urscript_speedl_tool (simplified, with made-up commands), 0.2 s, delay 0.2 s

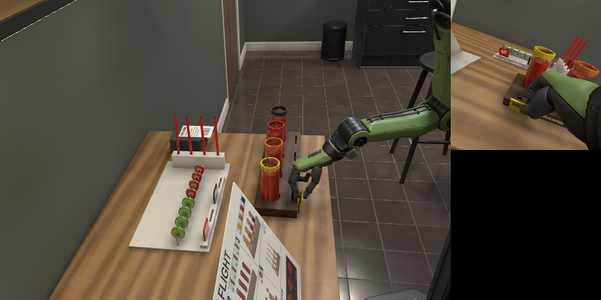R 178 758 911, -16 95 -27, -97 -10 22, 0, tips 16 42 124, 22 56 122, 3 58 126, -10 40 66. Base. Camera 1644, -3 55 84, 100 6 0

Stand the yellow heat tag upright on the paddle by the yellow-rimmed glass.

speedl(in_tool([-0.014, -0.010, -0.124, -0.07, 0.02, 0.13]), a=5)
rq_move(255)
set_thumb([0.000, 0.000, 0.000])
set_index([0.000, 0.000, 0.000])
set_middle([0.000, 0.000, 0.000])
set_ring([0.000, 0.000, 0.000])
set_base([0.000, 0.000, 0.00])
